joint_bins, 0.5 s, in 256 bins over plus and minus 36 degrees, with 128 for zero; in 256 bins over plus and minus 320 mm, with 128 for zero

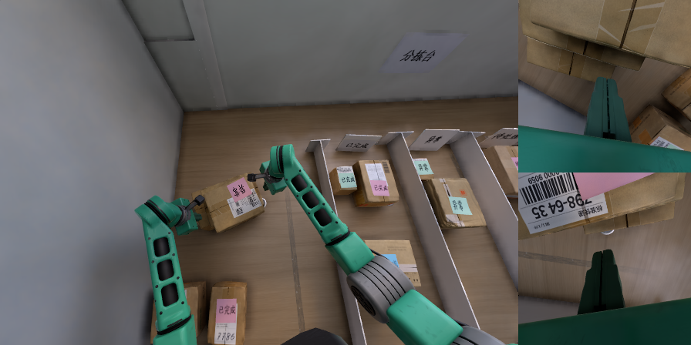R joints -6 -22 56 58 156 111 60, 436 -137 237, 0 21 -98, 100 1 0, 0. L joints -5 -21 52 63 155 112 60, 434 145 238, 1 -21 -98, -100 -1 0, 0. Torso joints 527. Base. Camera 251 -23 974, 33 -15 -93, -41 -91 0

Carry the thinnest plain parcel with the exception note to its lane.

112 134 124 127 129 124 146 0 112 134 123 127 130 124 145 0 128 128 128 128
